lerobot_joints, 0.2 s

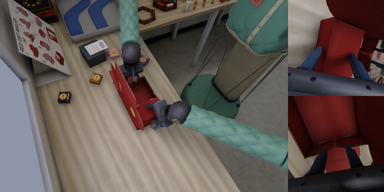R joints 89 34 -105 99 86 -74 -21, 783 -91 863, 1 0 -100, 100 -6 1, 45. L joints 82 49 -99 106 84 -43 59, 788 124 869, 24 -51 -83, -3 -85 52, 67. Torso joints 681. Base. Camera 1031 411 1694, -28 -41 -87, -87 49 5
{"right_j1.pos": 89.0, "right_j2.pos": 33.9, "right_j3.pos": -105.4, "right_j4.pos": 98.7, "right_j5.pos": 85.5, "right_j6.pos": -73.9, "right_j7.pos": -20.9, "right_grip.pos": 41, "left_j1.pos": 81.5, "left_j2.pos": 48.7, "left_j3.pos": -99.2, "left_j4.pos": 106.2, "left_j5.pos": 84.1, "left_j6.pos": -42.5, "left_j7.pos": 59.2, "left_grip.pos": 61, "t1.pos": 681.4, "forward.pos": 0.0, "left.pos": 0.0, "turn_left.pos": 0.0}

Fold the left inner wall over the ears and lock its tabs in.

{"right_j1.pos": 88.1, "right_j2.pos": 33.5, "right_j3.pos": -105.7, "right_j4.pos": 98.0, "right_j5.pos": 85.7, "right_j6.pos": -73.4, "right_j7.pos": -21.4, "right_grip.pos": 41, "left_j1.pos": 84.5, "left_j2.pos": 45.1, "left_j3.pos": -103.2, "left_j4.pos": 107.0, "left_j5.pos": 73.4, "left_j6.pos": -49.3, "left_j7.pos": 68.0, "left_grip.pos": 53, "t1.pos": 681.1, "forward.pos": 0.0, "left.pos": 0.1, "turn_left.pos": 0.1}
